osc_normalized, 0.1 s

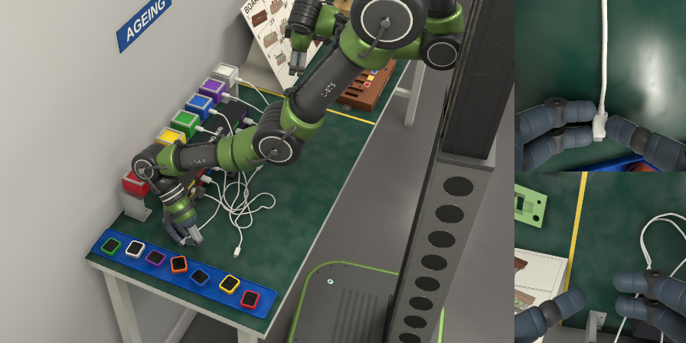R 337 -290 157, 8 1 -100, -15 99 0, 22, tips 0 -20 130, 12 19 131, -12 19 131. L 481 257 0, -6 3 -100, -89 46 7, 7, tips 0 12 129, 12 -12 131, -12 -12 130. Base. Camera 36 1174 1292, 19 -67 -72, -96 -27 0

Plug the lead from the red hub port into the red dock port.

[0.000, 0.000, 0.000, 0.000, 0.000, 0.000, 0.66, 0.000, 0.000, 0.000, 0.000, 0.000, 0.000, 0.000, 0.000, 0.000, 0.003, 0.001, 0.017, 0.010, -0.012, -0.006, 1.00, 0.000, -0.009, 0.000, 0.000, 0.000, 0.000, 0.000, 0.006, 0.001, 0.000, 0.000, 0.000]
